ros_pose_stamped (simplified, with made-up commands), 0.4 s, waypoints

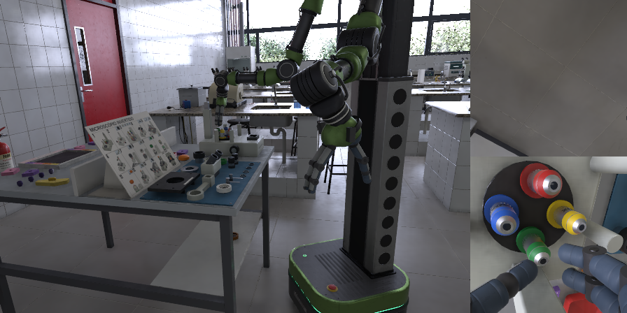R 504 -471 153, 23 29 -93, 26 90 34, 18, tips 0 -18 143, 12 16 146, -12 18 146. L 443 593 176, 0 0 -100, -100 0 0, 126, tips 0 75 145, 12 -74 147, -12 -74 147. Base. Camera 840 1204 438, -23 -93 -27, -97 25 -4
right_pose: {position: {x: 0.5043, y: -0.4707, z: 0.1535}, orientation: {x: 0.148, y: 0.972, z: 0.161, w: 0.092}}
right_gripper: {position: 0.0178}
right_thumb: {thumb_x: 0.0000, thumb_y: -0.0176, thumb_z: 0.1434}
right_index: {index_x: 0.0115, index_y: 0.0164, index_z: 0.1458}
right_middle: {middle_x: -0.0115, middle_y: 0.0181, middle_z: 0.1464}
left_pose: {position: {x: 0.4425, y: 0.5930, z: 0.1757}, orientation: {x: 0.707, y: -0.707, z: 0.000, w: 0.001}}
left_gripper: {position: 0.1261}
left_thumb: {thumb_x: 0.0000, thumb_y: 0.0752, thumb_z: 0.1454}
left_index: {index_x: 0.0115, index_y: -0.0741, index_z: 0.1465}
left_middle: {middle_x: -0.0115, middle_y: -0.0741, middle_z: 0.1465}
base: {forward: 0.0000, left: 0.0000, turn_left: 0.000}

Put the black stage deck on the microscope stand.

right_pose: {position: {x: 0.4786, y: -0.4528, z: 0.1688}, orientation: {x: 0.034, y: 0.998, z: 0.044, w: 0.038}}
right_gripper: {position: 0.0231}
right_thumb: {thumb_x: 0.0000, thumb_y: -0.0202, thumb_z: 0.1450}
right_index: {index_x: 0.0115, index_y: 0.0196, index_z: 0.1468}
right_middle: {middle_x: -0.0115, middle_y: 0.0197, middle_z: 0.1464}
left_pose: {position: {x: 0.4425, y: 0.5932, z: 0.1755}, orientation: {x: 0.707, y: -0.707, z: -0.001, w: 0.001}}
